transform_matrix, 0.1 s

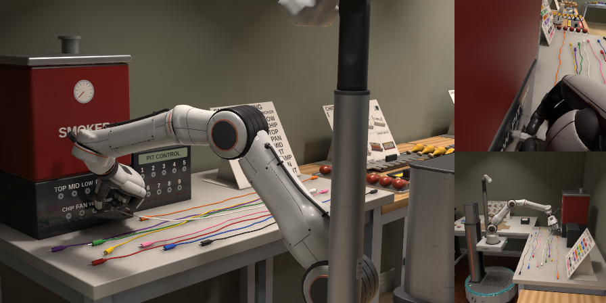R 825 8 42, 50 -2 -87, -2 -100 1, 0, tips 22 52 155, 26 78 157, 9 64 89, -15 61 80, -32 59 72. Base. Camera -614 939 522, 71 -68 -18, -69 -72 0
matrix: 0.865 -0.020 0.501 0.825 -0.013 -1.000 -0.018 0.008 0.502 0.009 -0.865 0.042; gripper: 0.000; thumb: 0.022 0.052 0.155; index: 0.026 0.078 0.157; middle: 0.009 0.064 0.089; ring: -0.015 0.061 0.080; little: -0.032 0.059 0.072
base: 0.000 0.000 0.000

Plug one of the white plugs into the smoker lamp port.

matrix: 0.865 -0.020 0.502 0.827 -0.013 -1.000 -0.018 0.007 0.502 0.009 -0.865 0.044; thumb: 0.025 0.065 0.149; index: 0.028 0.066 0.150; middle: 0.009 0.064 0.090; ring: -0.015 0.062 0.079; little: -0.031 0.060 0.073
